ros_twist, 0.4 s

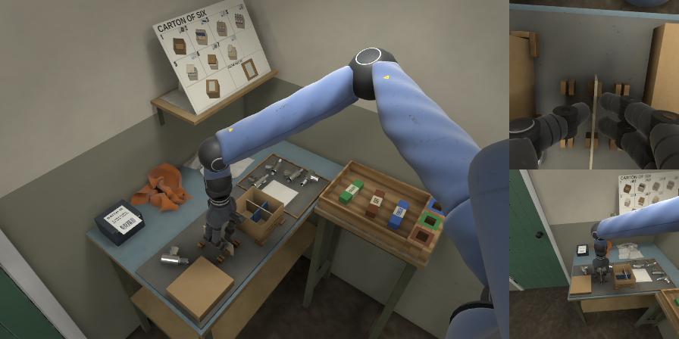R 754 -136 78, -1 0 -100, -26 97 0, 9, tips 0 -16 177, 15 15 178, -15 15 178. Base. Camera 147 193 988, 60 -45 -67, -60 -80 0

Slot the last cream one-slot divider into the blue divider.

twist: {linear: {x: -0.002, y: 0.000, z: -0.014}, angular: {x: 0.00, y: 0.00, z: 0.00}}
gripper: {position: 0.009}
thumb: {thumb_x: 0.000, thumb_y: 0.000, thumb_z: 0.000}
index: {index_x: 0.000, index_y: 0.000, index_z: 0.000}
middle: {middle_x: 0.000, middle_y: 0.000, middle_z: 0.000}
cmd_vel: {linear: {x: 0.000, y: 0.000}, angular: {z: 0.000}}
